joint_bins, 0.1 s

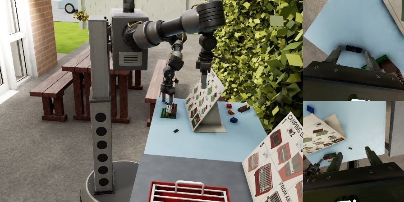R joints 122 46 -119 136 -71 11 12, 394 -300 318, 0 0 -100, -29 -96 0, 70. L joints 72 18 -124 116 -60 -32 27, 321 157 17, 0 0 -100, 37 -93 0, 70. Torso joints 789. Base. Camera -80 -1591 804, 15 90 -40, 99 -15 3

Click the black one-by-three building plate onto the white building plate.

128 128 128 128 128 128 128 162 128 128 128 128 128 128 128 70 128 128 128 128
